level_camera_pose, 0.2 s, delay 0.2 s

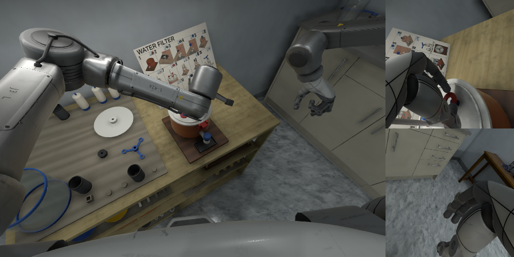R 418 465 406, 0 100 0, 91 0 -42, 42, tips 14 22 134, 26 79 135, 7 80 135, -11 44 71. L 42 503 467, -20 98 6, -30 0 -95, 10, tips 17 -33 123, 18 -72 123, 7 -47 73, -11 -44 65. Base. Head -6 55. Camera 670, 0 83 56, 100 0 0
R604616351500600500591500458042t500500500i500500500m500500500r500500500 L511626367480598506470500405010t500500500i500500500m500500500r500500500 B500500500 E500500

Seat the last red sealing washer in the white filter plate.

L510628367480598506470500405000t499496499i500504499
